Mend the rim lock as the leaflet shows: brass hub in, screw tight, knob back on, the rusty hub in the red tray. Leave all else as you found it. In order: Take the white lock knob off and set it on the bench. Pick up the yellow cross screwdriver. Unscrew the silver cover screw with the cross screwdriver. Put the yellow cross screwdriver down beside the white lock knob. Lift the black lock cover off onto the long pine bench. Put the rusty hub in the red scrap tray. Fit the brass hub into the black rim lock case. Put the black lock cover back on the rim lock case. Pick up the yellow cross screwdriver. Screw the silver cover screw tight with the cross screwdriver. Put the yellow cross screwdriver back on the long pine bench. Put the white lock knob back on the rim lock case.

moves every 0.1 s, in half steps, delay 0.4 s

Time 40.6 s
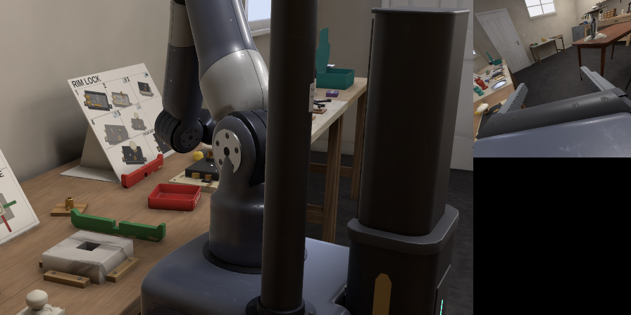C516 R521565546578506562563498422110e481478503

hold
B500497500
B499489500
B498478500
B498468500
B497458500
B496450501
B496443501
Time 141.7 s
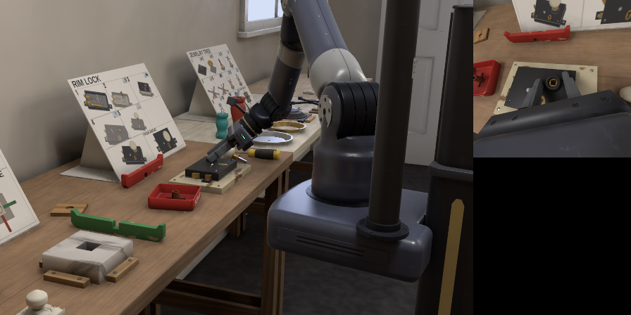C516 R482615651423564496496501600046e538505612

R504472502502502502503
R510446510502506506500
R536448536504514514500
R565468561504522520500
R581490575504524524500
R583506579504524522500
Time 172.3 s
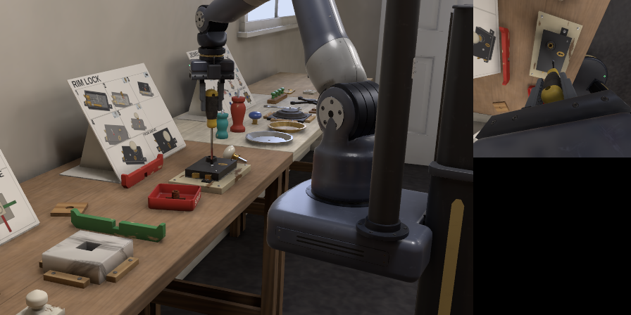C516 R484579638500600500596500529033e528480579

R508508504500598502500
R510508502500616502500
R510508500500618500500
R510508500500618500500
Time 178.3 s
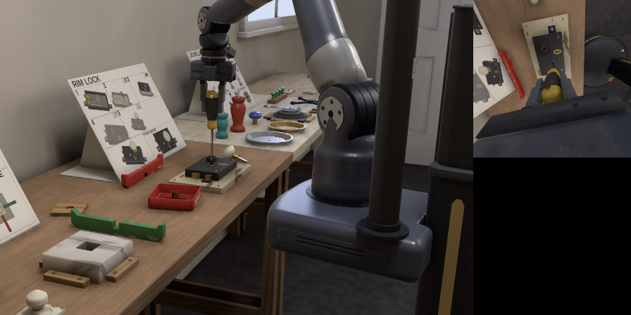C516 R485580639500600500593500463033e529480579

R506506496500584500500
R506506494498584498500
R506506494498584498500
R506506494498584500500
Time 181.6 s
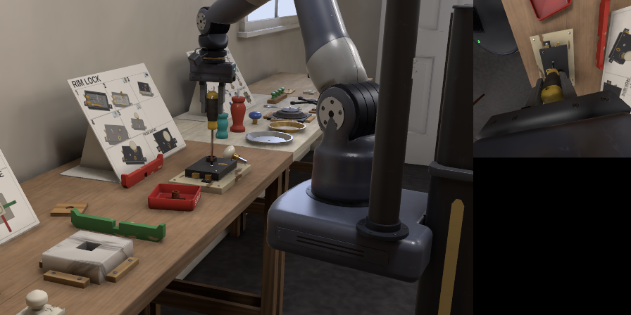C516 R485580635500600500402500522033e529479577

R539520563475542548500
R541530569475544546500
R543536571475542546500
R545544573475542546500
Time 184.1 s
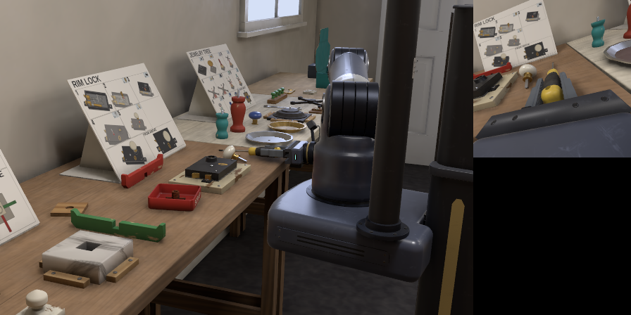C516 R521620697406505534534501594033e569548630

R500508498
hold
hold
hold
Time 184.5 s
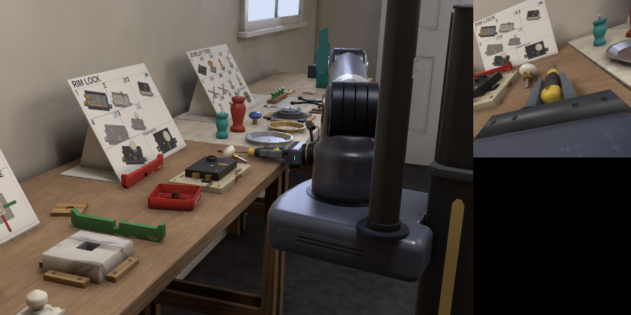C516 R520621697406505533533501594033e569549630

R500498498500500500500
hold
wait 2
R500498498500500500513
hold
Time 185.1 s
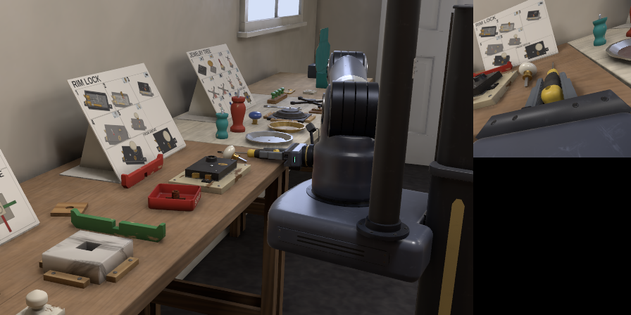C516 R520622697406504533533501594033e569550630

hold
hold
hold
hold
R498502500494500476500
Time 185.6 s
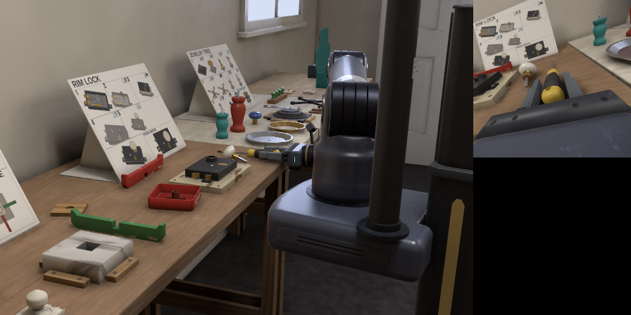C516 R520622697406504533533501594046e569550630

R498504500485500454500
R498500500483500448500
R500502498481502448500
R500502500481502448500
R500502500483500448500
R498502500483500448500
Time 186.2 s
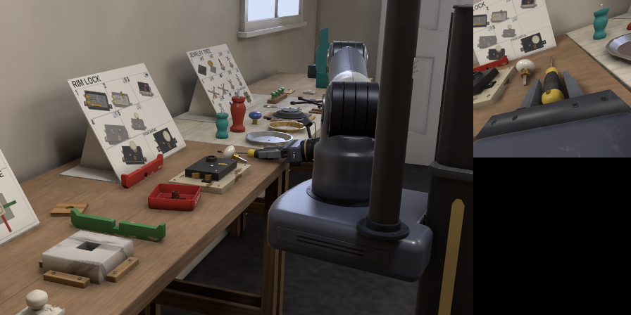C516 R520623697409526532533500594046e567537628

R498500498481500448500
R500500498483500450500
R502502500485500452500
R500502500490502470500
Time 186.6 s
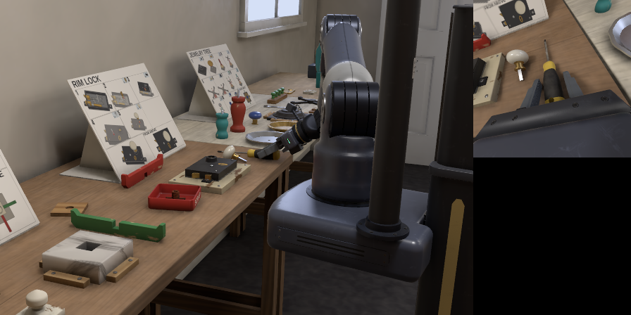C516 R520624697426562526534500594046e559523625

R500498500
R502498498500500498500
hold
R500500498500500500460
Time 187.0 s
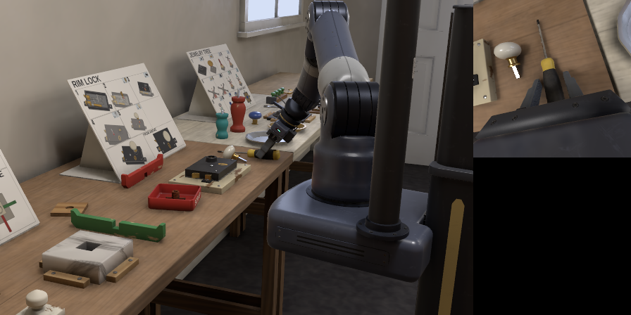C516 R519624697452586518534500594046e551519623

R500500498500500500460
R500498498500500500460
R500498498500500500466
hold
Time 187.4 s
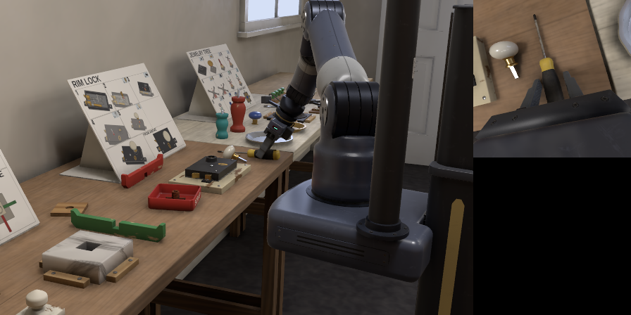C516 R520624697454587517534500594046e551519622

hold
R500464500506492498500
R498428500514480494500
R492400498528460484500
R486392496540440475500
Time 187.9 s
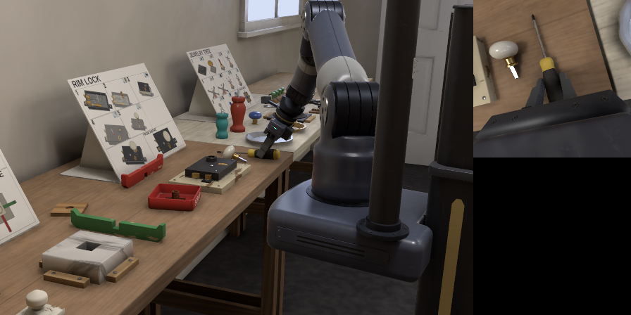C516 R520624697454587517534500594033e551519622

R478398498544426471500
R474412498544418467500
R470432498542416463500
R468442496539416461500
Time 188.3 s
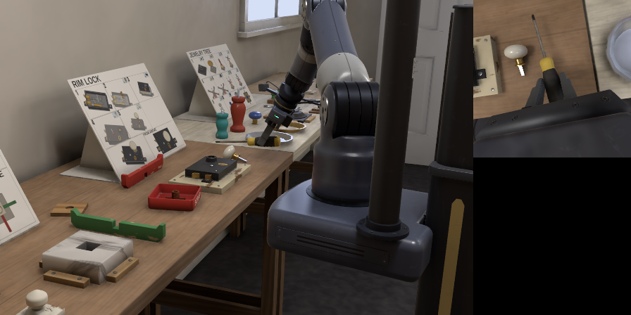C516 R519612697457588520518487597033e550510618

R466454496535418462500
R464460496535416462500
R464470496531414460500
R466474496529416460500
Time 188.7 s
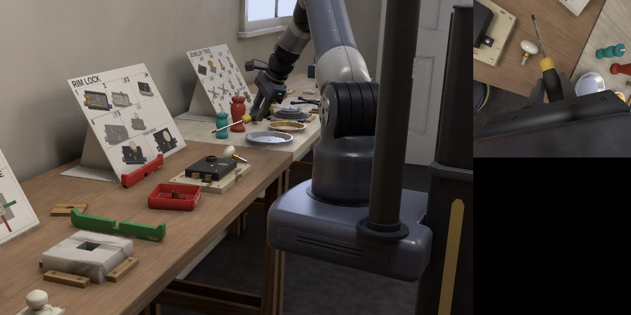C516 R514593697465590525456460580033e546499609

R464480496527414458500
R464486496525414456500
R464492496523414456500
R464498494521416456500
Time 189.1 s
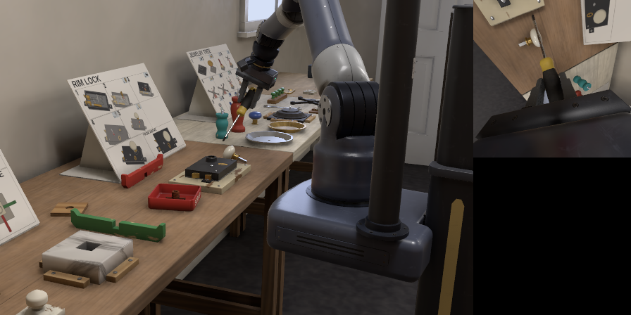C516 R506585696474592530410466526033e540496605

R464502494519414454500
R462506497517414452500
R462512497515414450500
R464520494513414448500
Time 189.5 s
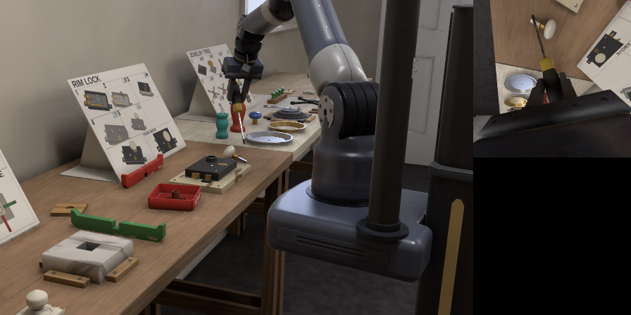C516 R497582696485593535412503452033e533496602

R466526496509416448500
R466534496507418448500
R466544496505416446500
R468552496503416444500
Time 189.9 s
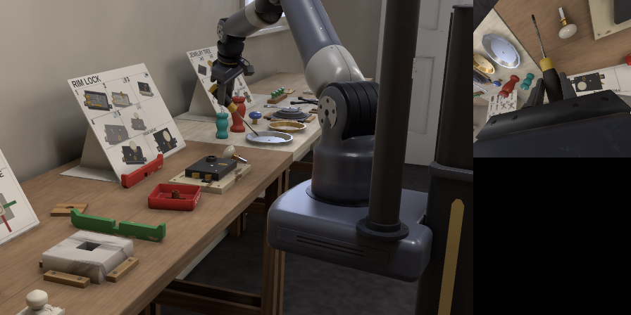C516 R489584695495592539466535413033e525499602

R472568496499416444500
R474582494497420446500
R480596496493430450500
R488598496493444458500
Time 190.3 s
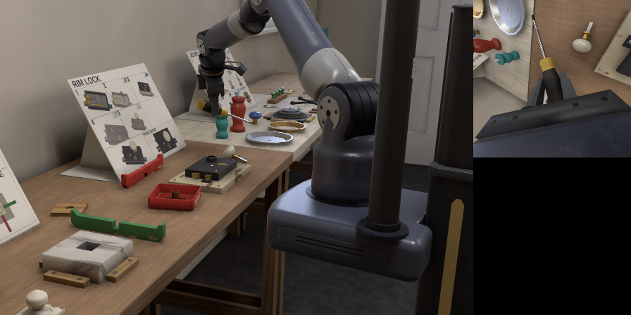C516 R482593695505590543538538416033e517507604

R496582498496466472500
R500556498498484486500
R502526498498494494500
R502506498
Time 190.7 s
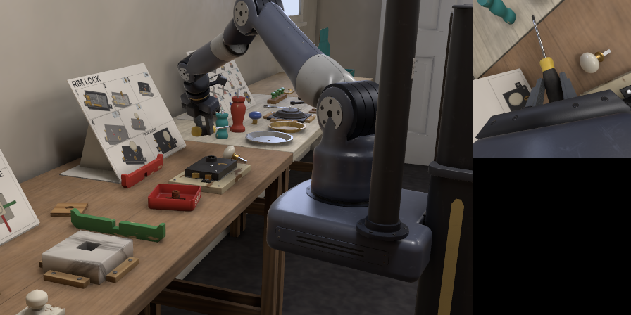C516 R477609695514588545584514447033e510517607

hold
hold
hold
hold
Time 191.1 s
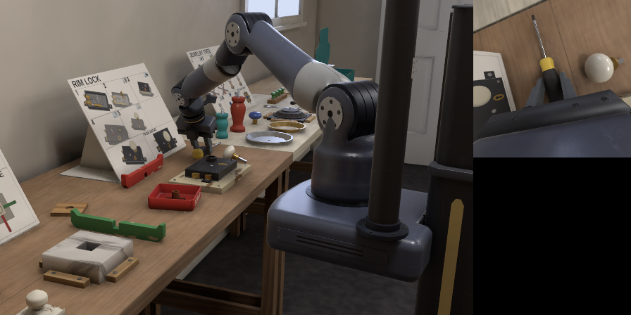C516 R476623695519587545593500462033e507527610

hold
R502496500
hold
R502498500
hold
R502498498
R502498498
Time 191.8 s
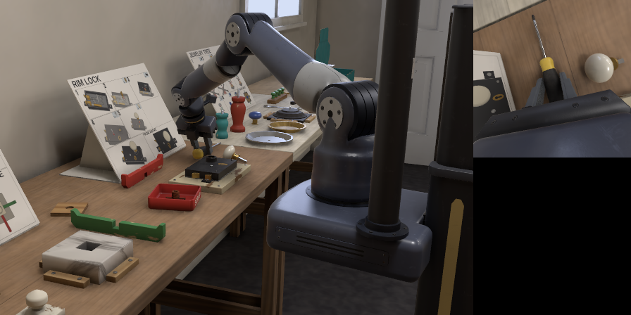C516 R476623695519587545593500462033e507527610

R502502498
R500506498
R500506500
R500504500
R502504498
R502504498
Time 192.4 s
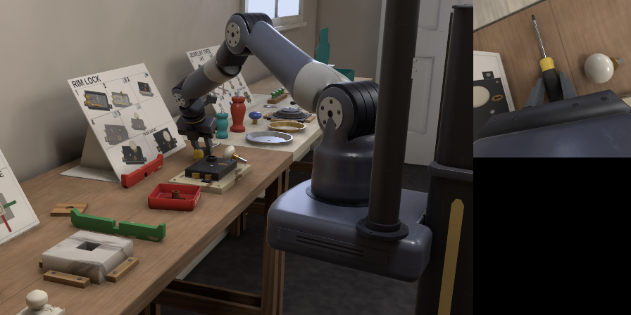C516 R477623694519587545593500462033e507527610

R502504498
R500498498
R502498498
hold
